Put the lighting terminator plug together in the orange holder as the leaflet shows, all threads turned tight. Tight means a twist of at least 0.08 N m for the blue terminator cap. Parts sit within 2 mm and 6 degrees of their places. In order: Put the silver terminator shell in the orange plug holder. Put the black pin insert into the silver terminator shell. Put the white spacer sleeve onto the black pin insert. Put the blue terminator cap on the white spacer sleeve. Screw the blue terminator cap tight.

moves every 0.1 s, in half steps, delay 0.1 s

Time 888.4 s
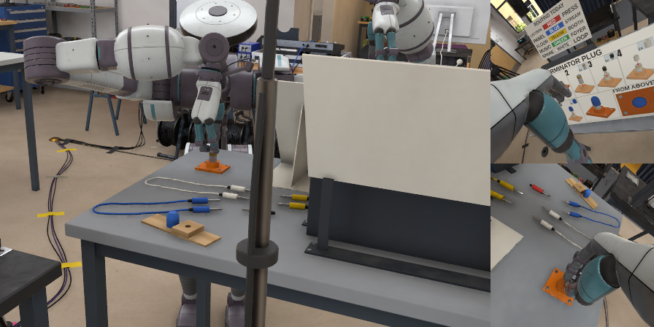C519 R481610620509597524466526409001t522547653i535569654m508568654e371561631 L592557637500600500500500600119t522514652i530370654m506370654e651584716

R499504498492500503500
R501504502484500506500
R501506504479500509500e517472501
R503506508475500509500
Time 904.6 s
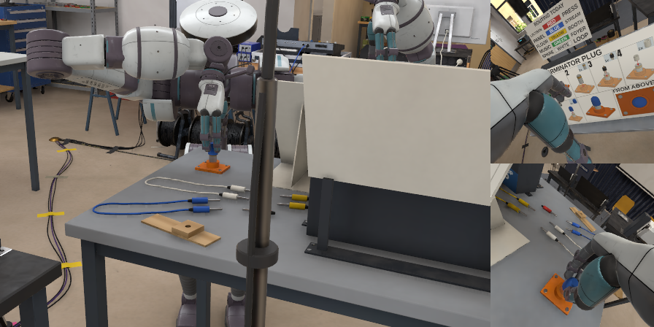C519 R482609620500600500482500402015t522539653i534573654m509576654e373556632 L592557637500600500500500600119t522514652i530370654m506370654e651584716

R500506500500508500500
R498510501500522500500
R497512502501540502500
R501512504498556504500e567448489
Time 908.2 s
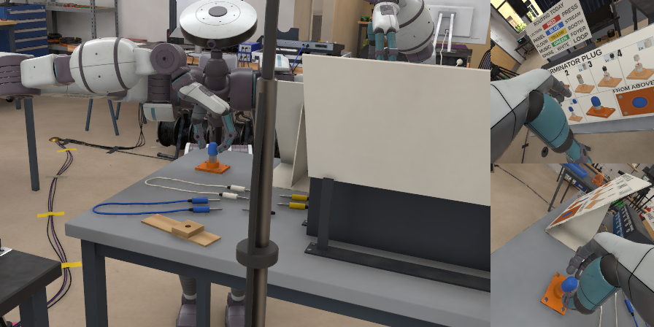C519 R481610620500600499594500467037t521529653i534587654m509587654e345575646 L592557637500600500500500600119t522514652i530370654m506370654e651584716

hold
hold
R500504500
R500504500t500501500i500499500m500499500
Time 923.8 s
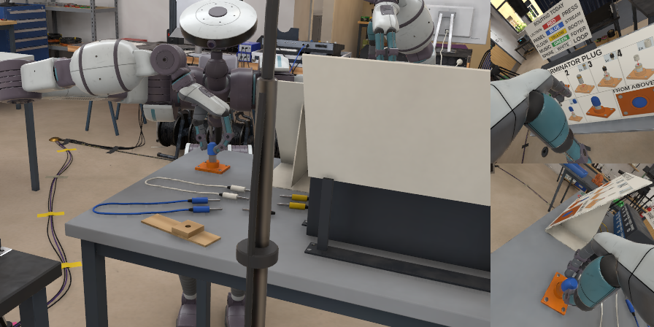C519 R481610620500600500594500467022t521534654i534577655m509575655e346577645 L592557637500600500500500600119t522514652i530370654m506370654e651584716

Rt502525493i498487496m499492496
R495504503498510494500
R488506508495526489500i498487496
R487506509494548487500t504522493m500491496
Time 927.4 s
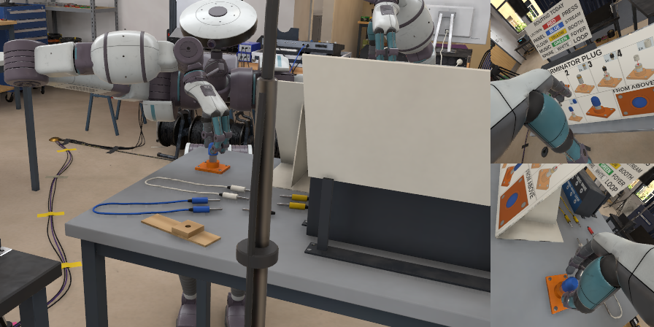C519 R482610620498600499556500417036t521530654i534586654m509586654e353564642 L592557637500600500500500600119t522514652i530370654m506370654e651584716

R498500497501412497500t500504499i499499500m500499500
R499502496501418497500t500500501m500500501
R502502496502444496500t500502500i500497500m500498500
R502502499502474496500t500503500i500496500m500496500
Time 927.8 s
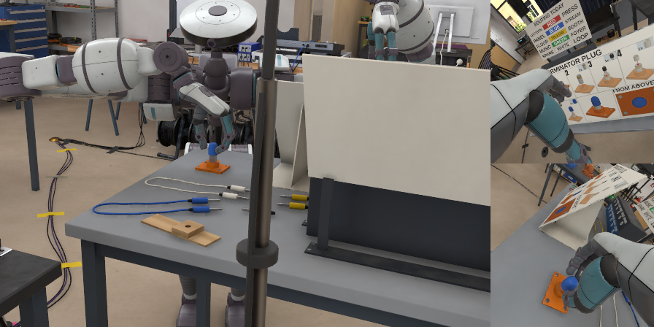C519 R481610620499600499593500464033t521532653i533584654m509586654e346577645 L592557637500600500500500600119t522514652i530370654m506370654e651584717

Rt500505500i500496500m500495500
Ri500495500m500495500
R500498500t500503500i500496500m500495500
Rt500504500i500495500m500495500
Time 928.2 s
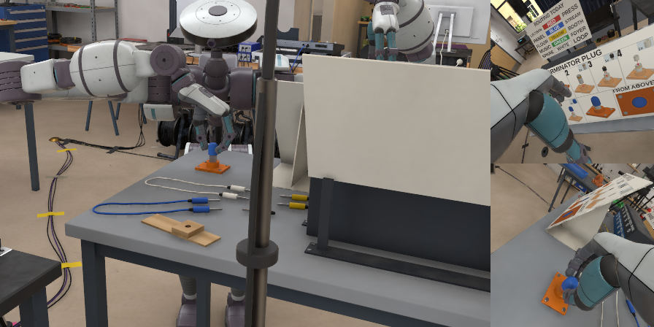C519 R481610620500600500594500467023t522536653i534579655m509580654e345578645 L592557637500600500500500600119t522514652i530370654m506370654e651584717

Rt500499500i500501500m500495500
Rt500501500i500499500m500499500
Rt501511497i499494498m500496498
Rt502521494i499489497m499493496
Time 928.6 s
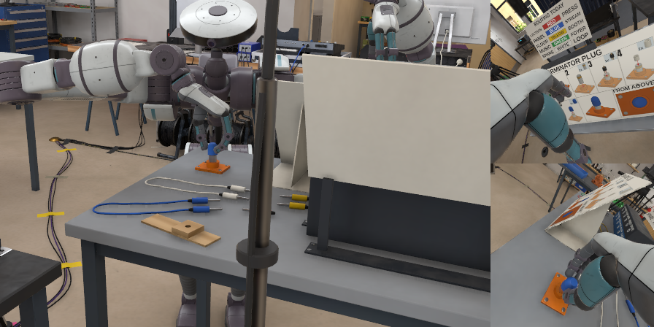C519 R481610620500600500594500467020t522537653i534578655m509577655e345578645 L592557637500600500500500600119t522514652i530370654m506370654e651584717

Rt501518495i499491498
R500500500500502500500t502519494i498490497m499492497
R493504504497514495500t502519494e482498517
R488508508495530489500t502521494i498488496m500491497e466498532
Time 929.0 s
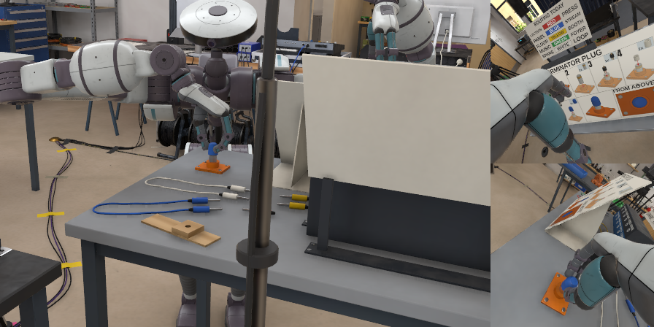C519 R481610620501600500594499466017t521539653i534577655m508576654e345578645 L592557637500600500500500600119t522514652i530370654m506370654e651584717

R488508511495552489500t502522493i498487496e474486529
R493508512496568493500t503524492i498485495m500489496e497482507
R499508513499580498500t503527491i497484495m499487495e526472481
R504508509500586500500e552458458
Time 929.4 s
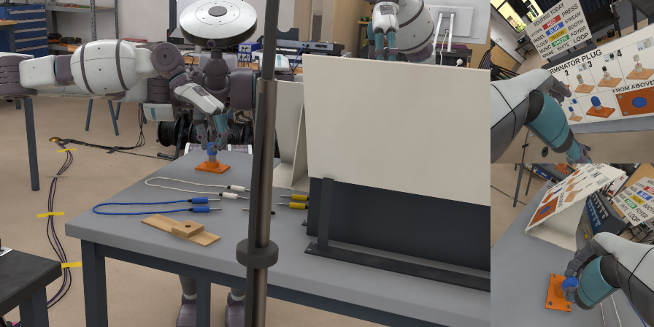C519 R480610621506600494570491429016t521540653i534578655m509576654e343575648 L592557637500600500500500600119t522514652i530370654m506370654e651584717

R507508510501590502500e582438443
R508508509502594503500i498483494e609426432
R511508505503600505500e633420426
R512508504503606505500e653422427
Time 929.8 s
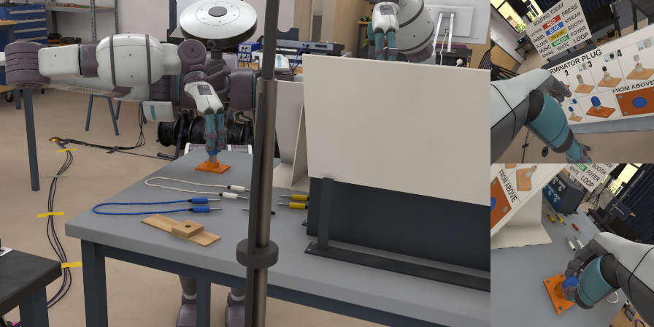C519 R481610622503600492513491401016t520541653i535577655m508576654e361562637 L592557637500600500500500600119t522514652i530370654m506370654e651584716

R511508502502610506500e663430435
R512508499502610506500e658430453
R512508499502608506500t506526490m500486494e644408481
R504506495506580501500e589424503
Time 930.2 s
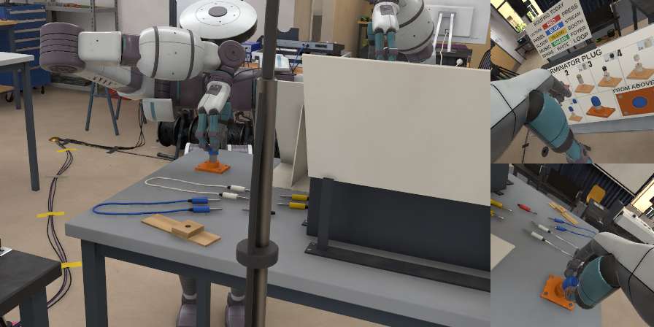C519 R483610622498600492450492414015t520541653i535577655m508577654e383551628 L592557637500600500500500600119t522514652i530370654m506370654e651584716

R497504492511540495500t505523492i496486495m500487495
R491502489512510492500t502511497i498493498m500494498
R492500491510502493500t499500500i501500500m499500500
R498500497505500497500i501500500m500501500
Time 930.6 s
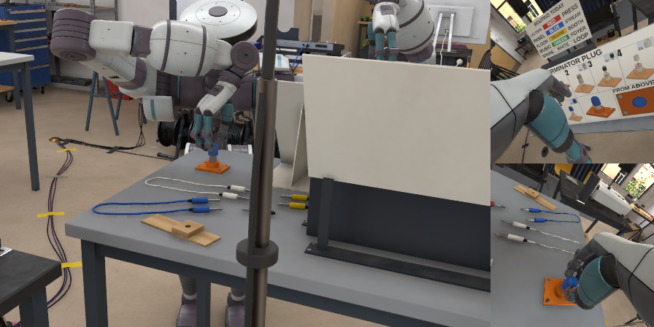C519 R482610621499600498429498429017t520540653i535577655m508576654e391543629 L592557637500600500500500600119t522514652i530370654m506370654e651584716

R502500499t499500500i500501500m500502500
Ri499501500
Rt500499500i500502500m500502500
Rt501494500i500506500m500506500
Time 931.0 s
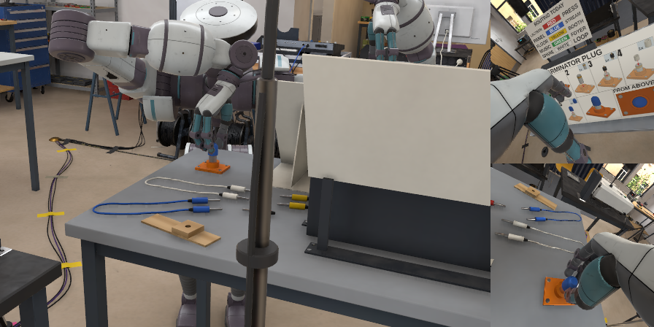C519 R482610621500600500429500430020t519538653i535579655m508578654e390544629 L592557637500600500500500600119t522514652i530370654m506370654e651584716

Rt502490499i499509499m501510500
Rt502492500i499506500m501507500
Rt501496500i499502500m501503500
R500500500500486500500
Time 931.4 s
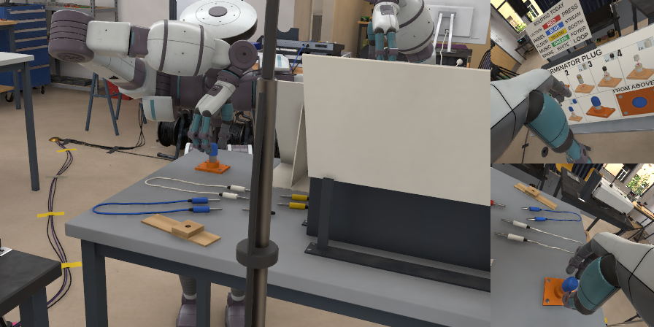C519 R482610621500600500429500430037t521529653i534587654m509587654e389544629 L592557637500600500500500600119t522514652i530370654m506370654e651584716

R498500501500446500500m500499500e448514513
R498500501500408500500
R497500502499386498500e379550535
R496500501498384497500
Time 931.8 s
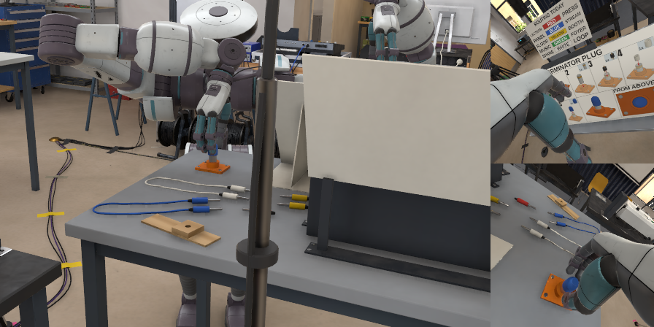C519 R482610621499600500464500407037t521529653i534586655m509586654e381547631 L592557637500600500500500600119t522514652i530370654m506370654e651584716

R496500501499388496500
R497500499499394496500e385578550
R497500499499400496500
R497498499499406496500
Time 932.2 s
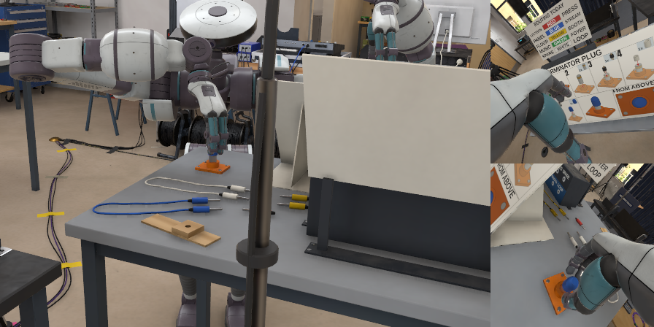C519 R482610621498600500545501411037t521529653i534586655m509586654e354563641 L592557637500600500500500600119t522514652i530370654m506370654e651584716

R496500498499410496500t500502500i500498500m500498500
R499500496501412497500t501503500i499498500m500499500e460556519
R499502496502414496500t501500500i500499500
R501500497502434496500t500503500i500497500m500497500
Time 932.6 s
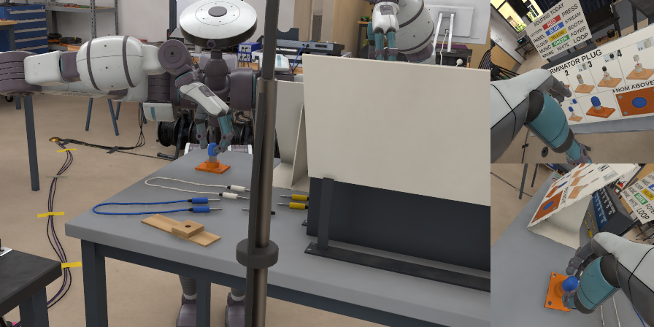C519 R481610620498600499585501447033t521531653i534584655m509585654e347572645 L592557637500600500500500600119t522514652i530370654m506370654e651584716

R501500497502466496500t500504500i500495500m500496500
Rm500496500
Rt500504500i500495500m500496500
R501500502t500503500i500495500m500496500
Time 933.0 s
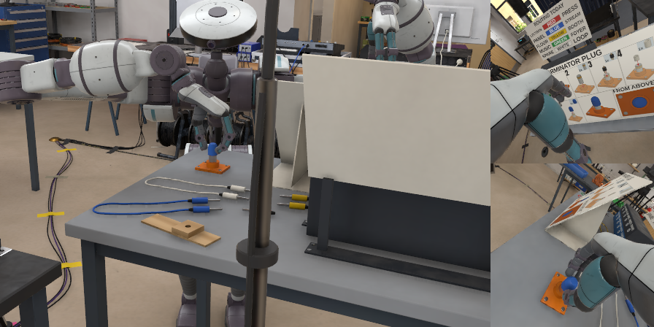C519 R481610620500600500594500467024t522535653i534579655m509581654e345578645 L592557637500600500500500600119t522514652i530370654m506370654e651585716

Rt500503500i500495500m500496500
Rt500499500i500499500m500495500
Rm500495500
Rt500506499i499496499m500498499
